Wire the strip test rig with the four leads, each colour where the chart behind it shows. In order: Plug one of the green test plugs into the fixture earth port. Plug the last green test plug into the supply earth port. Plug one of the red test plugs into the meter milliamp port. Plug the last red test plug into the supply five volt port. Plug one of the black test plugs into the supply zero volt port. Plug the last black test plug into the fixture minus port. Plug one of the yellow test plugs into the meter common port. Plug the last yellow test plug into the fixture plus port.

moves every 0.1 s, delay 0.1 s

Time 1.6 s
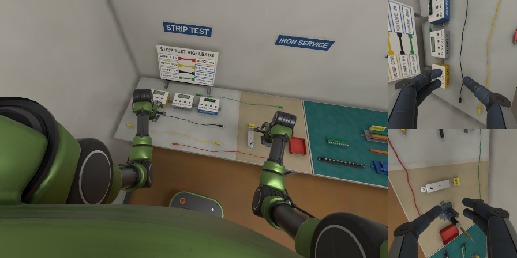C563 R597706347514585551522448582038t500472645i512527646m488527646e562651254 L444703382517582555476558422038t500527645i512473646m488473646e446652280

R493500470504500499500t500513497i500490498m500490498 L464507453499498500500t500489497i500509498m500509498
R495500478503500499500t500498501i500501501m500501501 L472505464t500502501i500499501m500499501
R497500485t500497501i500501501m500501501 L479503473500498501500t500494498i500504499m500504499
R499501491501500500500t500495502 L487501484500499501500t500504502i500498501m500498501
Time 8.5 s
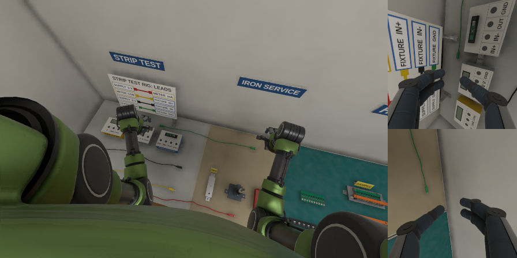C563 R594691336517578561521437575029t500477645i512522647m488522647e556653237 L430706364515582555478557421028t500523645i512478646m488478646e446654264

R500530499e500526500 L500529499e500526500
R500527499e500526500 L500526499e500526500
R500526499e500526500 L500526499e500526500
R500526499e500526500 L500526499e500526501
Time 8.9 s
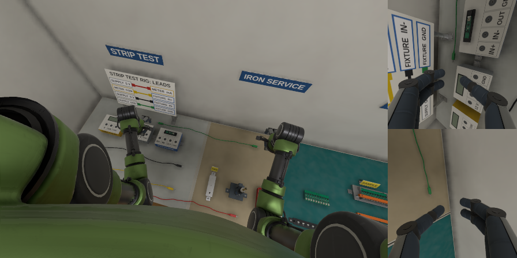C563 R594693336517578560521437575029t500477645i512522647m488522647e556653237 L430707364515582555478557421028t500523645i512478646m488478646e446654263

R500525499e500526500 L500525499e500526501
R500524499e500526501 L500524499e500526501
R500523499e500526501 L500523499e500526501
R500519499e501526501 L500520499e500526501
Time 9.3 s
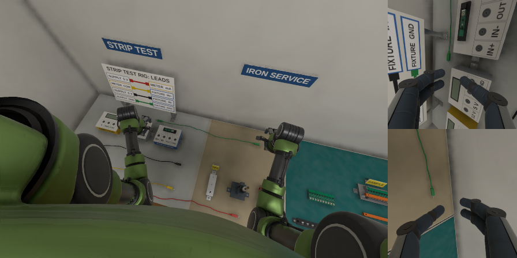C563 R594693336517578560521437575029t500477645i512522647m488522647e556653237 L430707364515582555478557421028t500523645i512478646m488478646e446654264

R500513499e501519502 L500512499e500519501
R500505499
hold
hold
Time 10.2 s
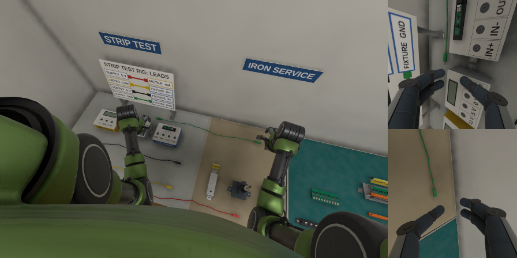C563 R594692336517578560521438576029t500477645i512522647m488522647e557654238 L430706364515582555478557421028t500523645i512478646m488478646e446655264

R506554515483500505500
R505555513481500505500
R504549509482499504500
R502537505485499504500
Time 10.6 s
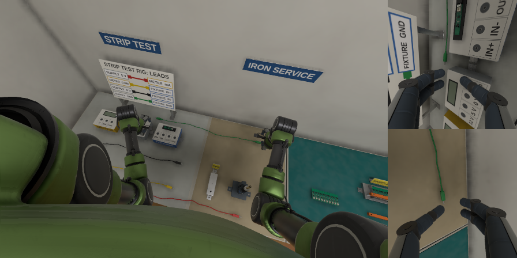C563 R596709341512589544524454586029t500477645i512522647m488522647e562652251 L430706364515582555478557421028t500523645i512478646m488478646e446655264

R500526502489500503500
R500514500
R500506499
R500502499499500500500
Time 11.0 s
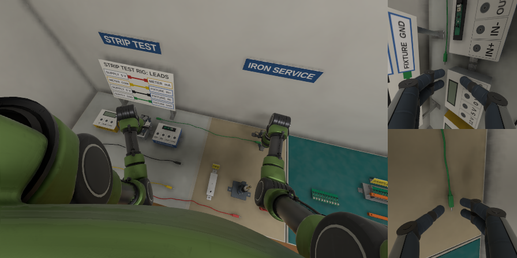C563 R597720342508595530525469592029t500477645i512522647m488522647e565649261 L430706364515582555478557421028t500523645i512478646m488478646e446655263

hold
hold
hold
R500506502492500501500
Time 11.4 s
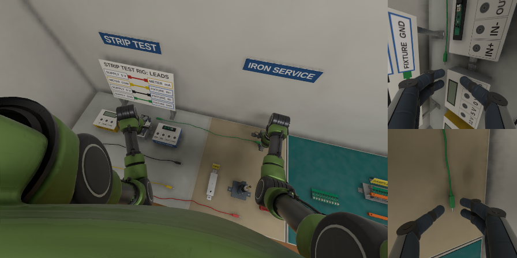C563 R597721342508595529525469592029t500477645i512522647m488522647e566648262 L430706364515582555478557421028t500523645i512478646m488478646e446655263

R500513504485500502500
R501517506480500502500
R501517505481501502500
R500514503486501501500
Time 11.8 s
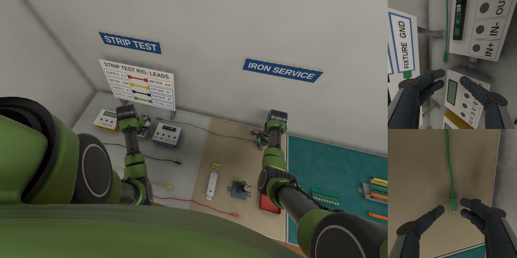C563 R597725343506598516525483595028t500477645i512522647m488522647e569643273 L430706364515582555478557421028t500523645i512478646m488478646e446655264

R499512500491500501500
R499507497
hold
hold
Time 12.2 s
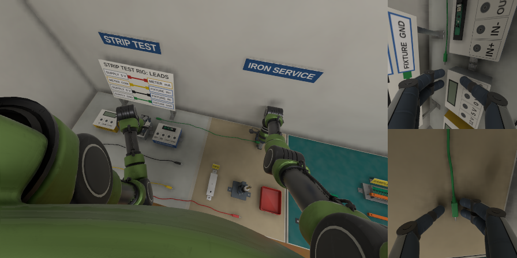C563 R597729343505600502526496597028t500477645i512522647m488522647e573634286 L430706364515582555478557421028t500523645i512478646m488478646e446655263

hold
R500501499 L500500500
Rt500498501
hold
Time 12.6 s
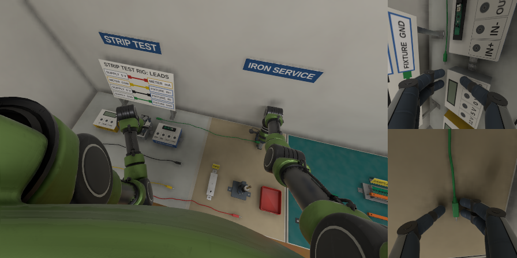C563 R597729343505600502526497597027t500478645i512522647m488522647e573634287 L430706364515582555478557421028t500523645i512478646m488478646e446655263

Rt500503501i500496500m500496500
Rt500504500i500495500m500495500
Rt500505500i500495500m500495500
R500502499t500505500i500495500m500495500
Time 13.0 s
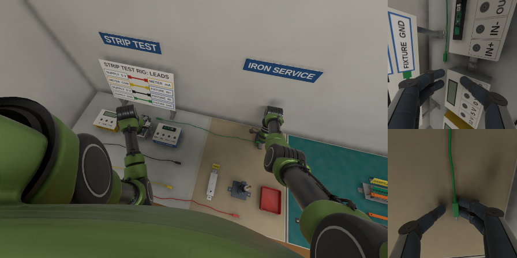C563 R597729343505600502526497597023t500479646i512519647m488519647e573634287 L430706364515582555478557421028t500523645i512478646m488478646e446655264

Rt500505500i500495500m500495500
Rt500506500i500495500m500495500
Rt500506500i500494500m500495500
Rt500507499i500494500m500495500
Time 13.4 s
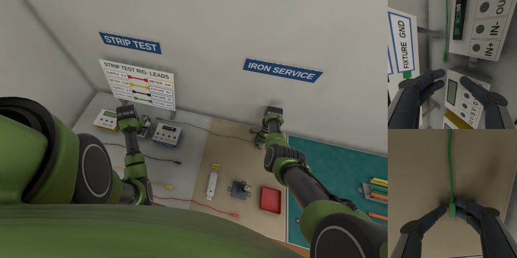C563 R597729343505600501526498597016t500481646i512514647m488514647e573633287 L430706364515582555478557421028t500523645i512478646m488478646e446655264

Rt500508499i500494500m500495500
Rt500508499i500494500m500494500
Rt500505499i500494500m500494500
Rt500508497i500496498m500496498
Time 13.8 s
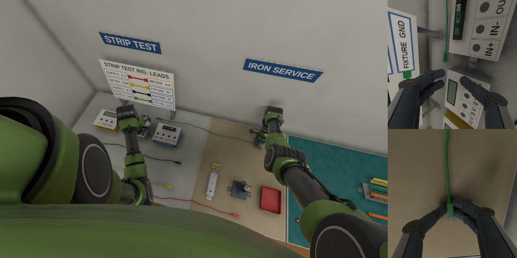C563 R597729343505600501526498597009t500482647i512509648m488509647e574633288 L430706364515582555478557421028t500523645i512478646m488478646e447655264

Rt500518492i500489494m500490495
Rt500527486i500483490m500484491
Rt500529485i500481490m500481490
Rt500527486i500480490
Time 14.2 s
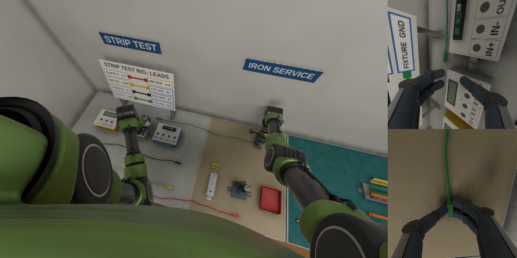C563 R597729343505600501526497597006t500485645i512508647m488508647e573633287 L430706364515582555478557421028t500523645i512478646m488478646e446655264

Rt500526487m500481490
hold
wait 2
R501499499503501499500 L509500499
R501497498505502498500 L518500499
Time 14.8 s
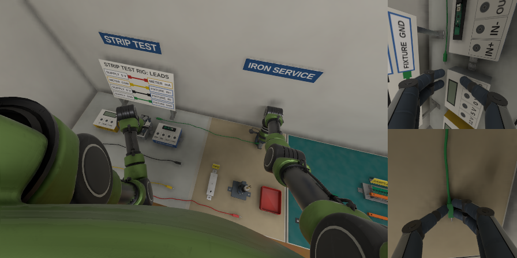C563 R597729343505600502526497597006t500485645i512507646m488508646e573634287 L430706364515582555478557421028t500523645i512478646m488478646e446655264

R503493495508504498500 L530500499
R504490492511505497500 L539500500
R507487488513506496500 L549502500
R510486484515506496500 L556503499499501500500
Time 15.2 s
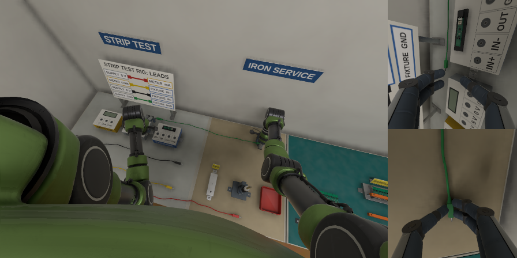C563 R597728342507599509529489595006t500485645i512508647m488508646e571640277 L438706364515582555478557421028t500523645i512478646m488478646e447655261

R514485480515506496500 L561504499
R518486476515506496500 L563504500498502500500
R522486471515506495500 L563505500498502500500
R526487466514506495500 L562505501497503501500
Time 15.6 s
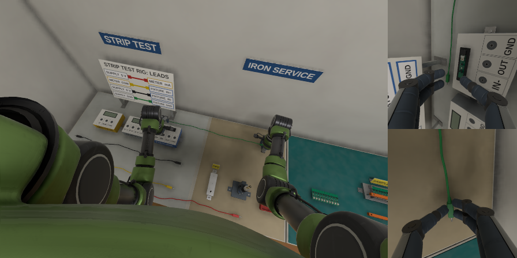C563 R602723337514596526535471589006t500485645i512508647m488508646e566649260 L458708364515583554477556420028t500523645i512478646m488478646e447655262

R531487461513506496500 L561506500496504501500
R535487457512506496500 L559507500496504501500
R538488454510505497500 L554508500495505501500
R539489452508504497500 L548508501495505501500
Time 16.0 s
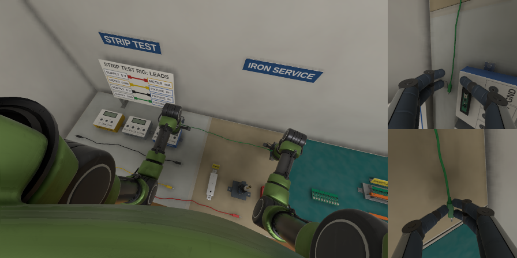C563 R612718325521589540539455580006t500485645i512508647m488508646e562653244 L480710364515585550473552419028t500523645i512478646m488478646e450654268

R540490452506503498500 L541509500494506502500
R540491452504502498500 L535510500493506502500
R540490452 L529511500492506503500
R539490453 L524511501491507503500
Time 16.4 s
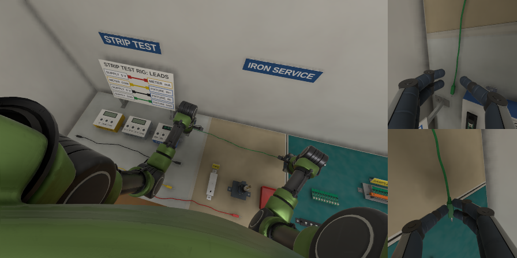C563 R626715308524585546541448575006t500485645i512508647m488508646e558655235 L495713364516589543466546418028t500523645i512478646m488478646e455653277

R535490457 L517511501491507503500
R531491463t500525488i500479489m500480489 L512510501492507503500
R523492472 L506508500493506502500
R516493480 L502506500495504501500
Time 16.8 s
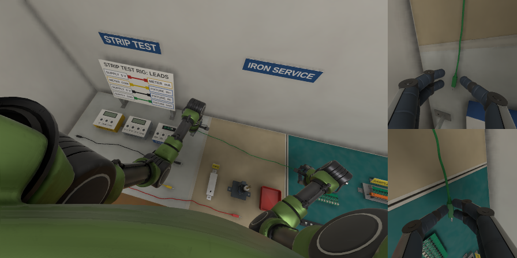C563 R639711293525585547541447574006t500485645i512508647m488508646e559655234 L503718364515594532458535416028t500523645i512478646m488478646e460650286

R508495489 L499503499497503501500
R503497495 L499501500
R500499498
hold
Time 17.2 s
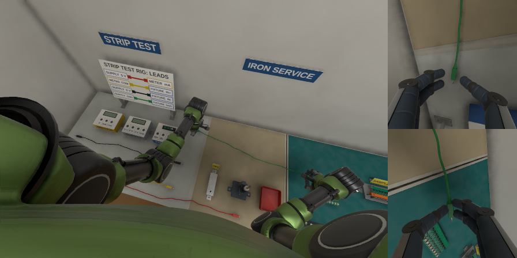C563 R643710288525585547541447574006t500485645i512507647m488507646e560654234 L503719364515595527454531417028t500523645i512478646m488478646e462649289

hold
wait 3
R498499500 L498499499
hold
hold
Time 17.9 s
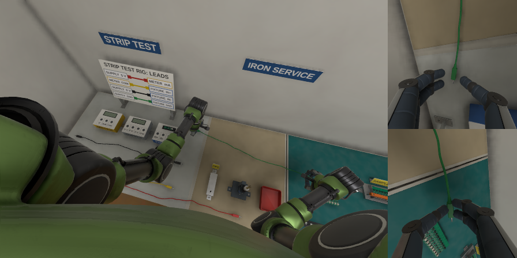C563 R643710288525585546541447574006t500485645i512507647m488507646e560654234 L503719364515595527454531417028t500523645i512478646m488478646e462649289

hold
L500507502495500504500
L500513505490501508500
L501517507486501510500
L500517506486502510500
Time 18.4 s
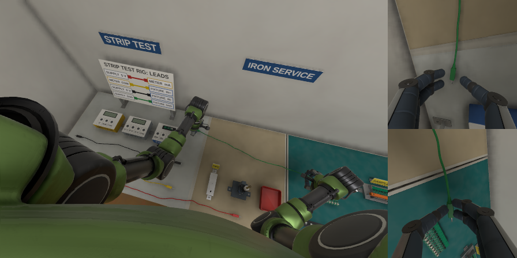C563 R643710288525585547541447574006t500485645i512507647m488507646e560654235 L503722365511597522452525416028t500523645i512478646m488478646e465647293

L500515504488501509500
L500512501491501507500
L499509500
L499508499
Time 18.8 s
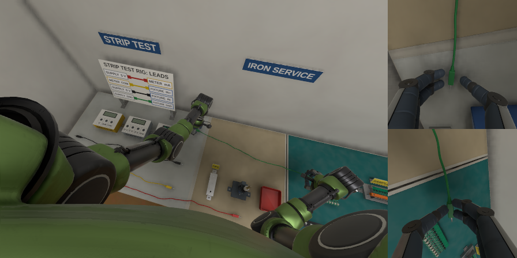C563 R643710288525585546541447574006t500485645i512507647m488507646e560654234 L503727366500600507449506414028t500523645i512478646m488478646e473638307

L499505499499500501500
L499502499
L499501499500500500500
Lt500501500
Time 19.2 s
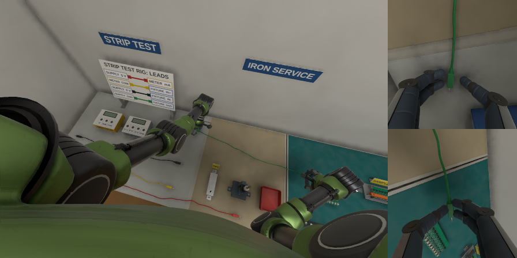C563 R643710288525585547541447574006t500485645i512507647m488507646e560654234 L503729367498600505449503414028t500522645i512478646m488478646e475634312

hold
hold
Lt500497500i500504500m500504500
L499501499t500496500i500505500m500505500
hold
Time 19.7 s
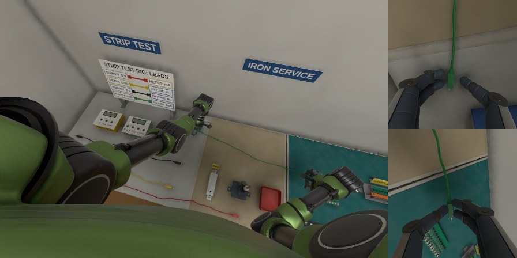C563 R643710288525585547541447574006t500485645i512507647m488507646e560654234 L503729366498600505449503414027t500522645i512478646m488478646e475634311

Lt500496500i500505500m500505500
Rt500524489i500479488 Lt500496500i500505500m500505500
Lt500495500i500505500m500505500
Li500505500m500505500
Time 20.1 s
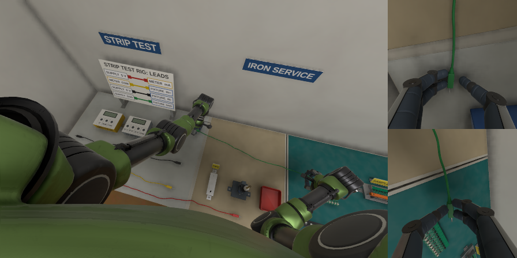C563 R643710288525585547541447574006t500485645i512507646m488507646e560654235 L503729366498600505449503414020t500521646i512484647m488484647e475634312

Lt500494500i500505500m500505500
Lt500494500i500505500m500505500
Li500505500m500505500
Lt500493499i500505500m500505500
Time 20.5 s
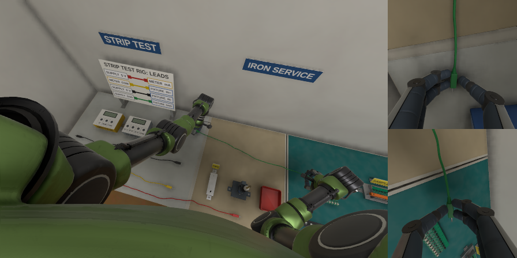C563 R643710288525585547541447574006t500484645i512507646m488507646e560654235 L503729366498600504449503414013t500519646i512489647m488490647e475634312

Lt500497499i500501500m500503500
Lt500487495i500507497m500507497
Lt500478490i500514493m500513493
Lt500471485i500520489m500519489
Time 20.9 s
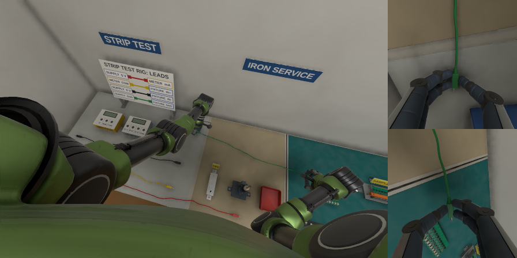C563 R643710288525585547541447574006t500484645i512507646m488507646e560654235 L503729366498600504449502414009t500518646i512492647m488493647e475634312

Lt500474486
hold
Lt500475488
Rm500479488
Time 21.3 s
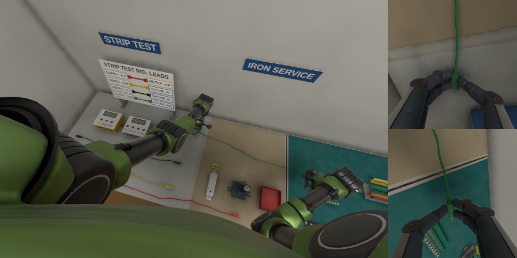C563 R643710288525585547541447574006t500484645i512507646m488507646e560654234 L503730366498600505449503414006t500515644i512493646m488493646e475634312

hold
hold
Lt500487495i500510495m500510495
Lt500499500i500501500m500501500
Lt500502500i500499500m500499500
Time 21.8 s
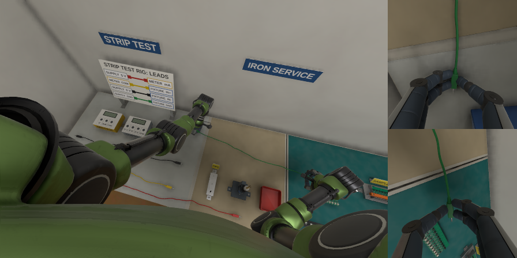C563 R643710288525585547541447574006t500484645i512507646m488507646e560654234 L503730366498600505449503414006t500515644i512492646m488492646e475634311

Lt500503500i500498500m500498500
Lt500504500i500497500m500497500
Lt500509500i500487500m500488499
Lt500511501i500485500m500488500
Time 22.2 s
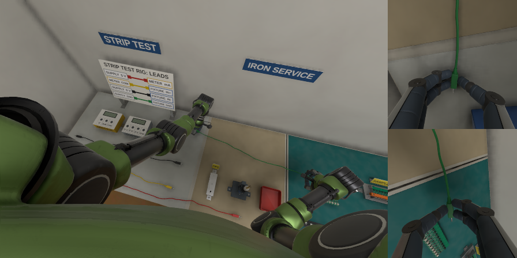C563 R643710288525585547541447574006t500484645i512507646m488507646e560654234 L503730367498600505449503414011t500518644i512490646m488490647e475634311

Lt500512501i500485500
Lt500510501i500493500
Lt500509501i500499500
L498495498502500498500i500503500
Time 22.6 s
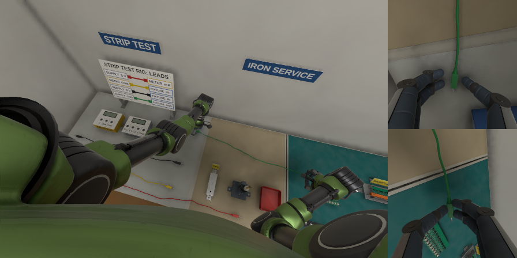C563 R643710288525585547541447574006t500484645i512507646m488507646e560654234 L503729367498600505449504414033t500527644i512475646m488479647e475634311

L498484498505500496500t500506502
L497476497510501492500t500500501
L496474495514501489500t500493500
L495481494515501488500t500490500
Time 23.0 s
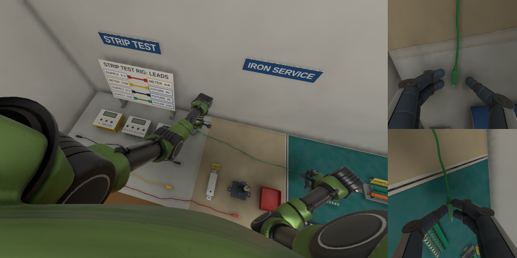C563 R643710288525585546541447574006t500484645i512507646m488507646e560654234 L503725366502599510449510414038t500533646i512478646m488478647e471640304

L496489495513500490500
L498496497509500493500t500496500
hold
hold
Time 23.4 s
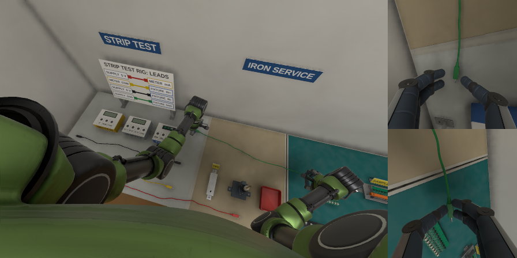C563 R643710288525585547541447574006t500484645i512507646m488507646e560654235 L503721366514596525451529418029t500524646i512478646m488478647e463648291

hold
hold
hold
L500504500495500503500
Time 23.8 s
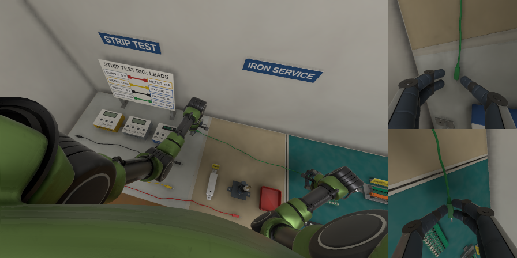C563 R643710288525585546541447574006t500484645i512507646m488507646e560654234 L503721365516595526451531418029t500524646i512478646m488478647e462649290

L502509501490500507500
L503513503486500510500
L503514502485500511500
L502513501487500511500
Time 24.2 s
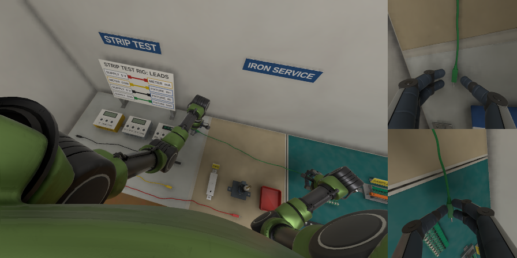C563 R643710288525585547541447574006t500484645i512507646m488507646e560654234 L503724366508599515449517416029t500524646i512478646m488478647e467645297

L501510500489500509500
L500509499493500506500
L499508499496500503500
hold
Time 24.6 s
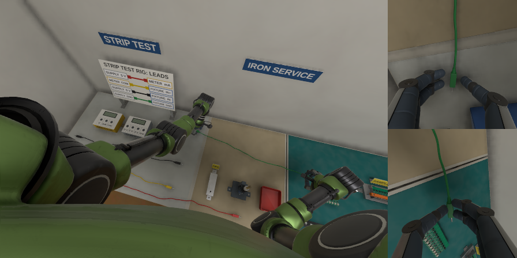C563 R643710288525585546541447574006t500484645i512507646m488507646e560654234 L503729366497600503448501414029t500524646i512478646m488478647e475635311

L499502499
hold
Lt500495500i500503501m500504500
Lt500494500i500504500m500505500
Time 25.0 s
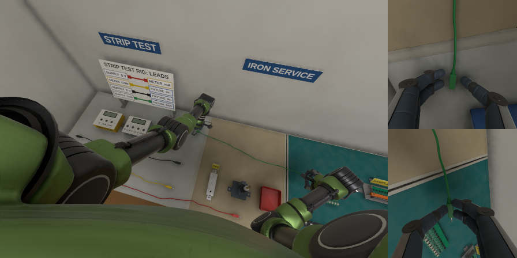C563 R643710288525585547541447574006t500484645i512507646m488507646e560654234 L504729366497600502448500414028t500523646i512478646m488478647e477632314

Li500505500m500505500
Lt500494500i500506500m500505500
Lt500494500m500505500
Lt500494500i500505500m500505500
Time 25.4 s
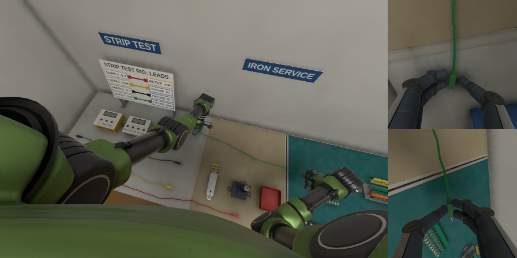C563 R643710288525585547541447574006t500484645i512507646m488507646e560654234 L503729366497600502448500414018t500519646i512483647m488484647e477632314

Lt500493499i500505500m500505500
Lt500492499i500505500m500506500
Lt500492499i500505500m500506500
Lt500498499i500503500m500501500
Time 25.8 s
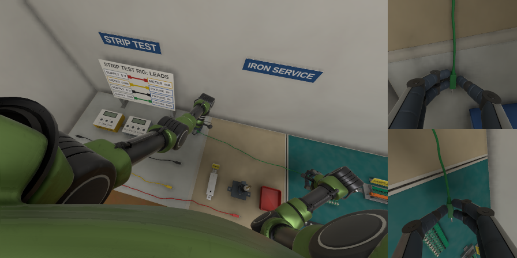C563 R643710288525585547541447574006t500484645i512507646m488507646e560654235 L503729366496600502448500414010t500515647i512488647m488489647e477632314

Lt500488495i500508497m500507497
Lt500479489i500515493m500515493
Lt500472484i500520489m500521489
Lt500474485i500519490
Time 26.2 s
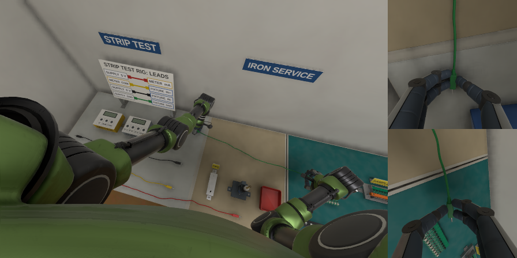C563 R643710288525585546541447574006t500484645i512507646m488507646e560654234 L504729366497600502448500414006t500513645i512490646m488490647e477632314

Lt500475486
Lt500475487
hold
hold
R500496500500499500500 L499493499503499499500
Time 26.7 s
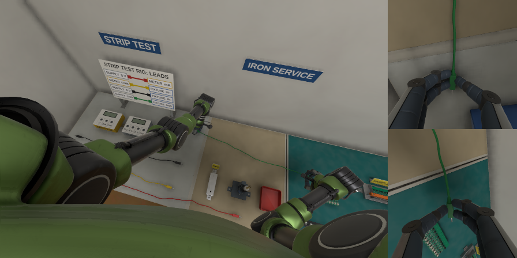C563 R643710288525585547541447574006t500484645i512507646m488507646e560654234 L504730366497600502448500414005t500512645i512489646m488490647e477632314

R500493500501498499500 L499486498506498497500
R500490501501497499500 L498481496510497495500t500478489i500519491m500519490
R499490502501497499500 L497479495512497494500t500482492i500516493m500516492
R500490504501497500500 L497479495513497493500t500479490i500518492m500518491
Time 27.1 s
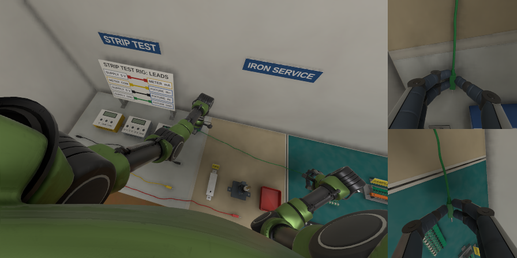C563 R643708288525584548539446575006t500484645i512507646m488507646e560654234 L503725365500599510451509414006t500512645i512489646m488490647e472639305

R501490505501497500500 L498479495514496493500t500477488i500519491m500520490
R502488510501496500500 L498475494515495492500t500476487i500520490m500521489
R503486515502495499500 L498469491516495492500t500481491i500516493m500517492
R504484522502494499500 L497465488516494492500t500483493i500515494m500515493
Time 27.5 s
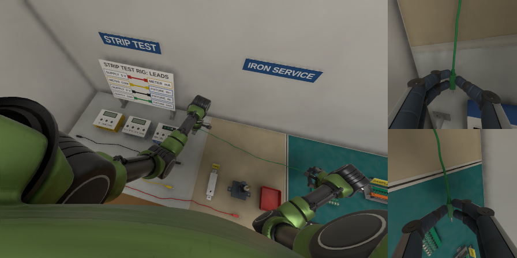C563 R644704291523584550536445576006t500484645i512507646m488507646e561654235 L503717364508596527457528414006t500512645i512489646m488490647e465648292

R505483526502493499500 L496464486515494492500t500481491i500517492m500517491
R507483532502493499500t500524490i500479488 L496466484513493493500t500478489i500519491m500519490
R508485536502494499500 L496467483511493493500t500476487i500521490m500521489
R509485542502494499500 L496469480512493493500t500478489i500519491m500519491
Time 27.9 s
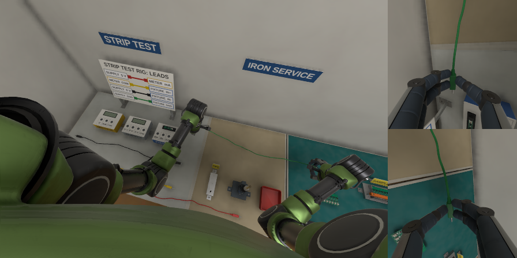C563 R646699301520582553529443577006t500484646i512507646m488507646e566653239 L502705360514589544466546418006t500513645i512489646m488491646e457653278

R509486545502494500500 L496471479514494493500t500477488m500520490
R508487542502495500500 L495476480514495493500t500476488i500521490m500521489
R507490534502496500500 L496481483511496494500t500481492i500517493m500517492
R504493520 L497489489507497496500t500483493i500515493m500515493
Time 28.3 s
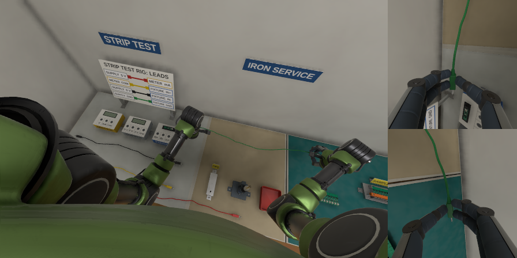C563 R649695316516581556524442578006t500484646i512506646m488507646e575651247 L501695354517579558477561424006t500512645i512489646m488490646e449655265

hold
R499499502
hold
hold
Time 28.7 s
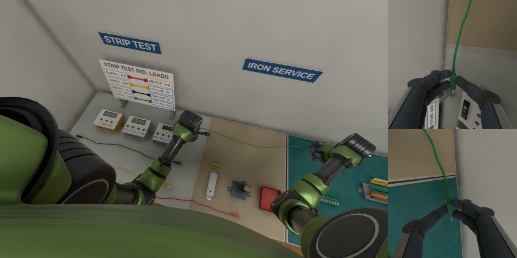C563 R650694320516581557523441578006t500484646i512506646m488507646e578650250 L501693352518576562480564426006t500513645i512489646m488491646e447655260

L499499499
hold
hold
B500502500
B498508500
